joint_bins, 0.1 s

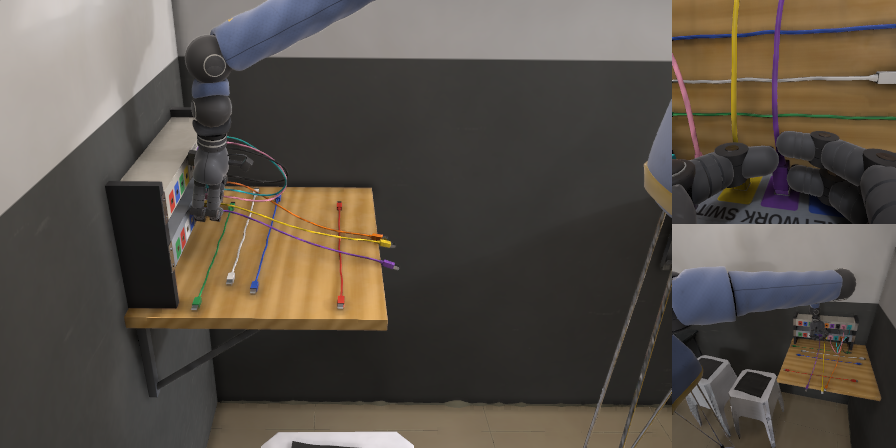R joints 85 50 -110 73 -64 -9 30, 872 -585 958, 12 -19 -97, 11 98 -18, 2, tips 0 -16 160, 15 3 160, -15 14 161. Torso joints 932. Base. Camera 593 594 1557, 0 -88 -47, -100 -1 1

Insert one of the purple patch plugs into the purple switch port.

128 127 128 128 128 128 127 0 128 128 128 128 128 128 128 128 128 128 128 128 128
